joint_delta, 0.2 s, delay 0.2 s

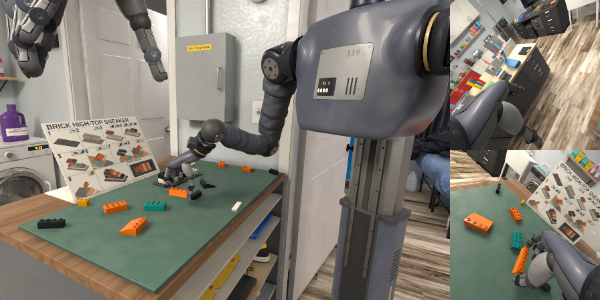R joints -21 27 2 134 -7 -92 65, 353 -364 77, 4 2 -100, 61 -79 1, 39, tips 15 9 124, 15 84 125, 6 44 67, -10 40 59, -21 40 54. L joints 88 21 -65 91 54 -98 60, 607 53 398, 0 0 -100, -100 0 0, 96, tips 15 12 123, 21 -106 124, 4 -106 125, -13 -107 122, -28 -104 102. Torso joints 828. Base. Camera 651 353 371, -54 -82 -21, -84 54 2

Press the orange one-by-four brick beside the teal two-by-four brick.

R320532737492643644479485t500507500i500493500m500500500r499502501l500500501 L499500499500499501500500 T501 B500500500
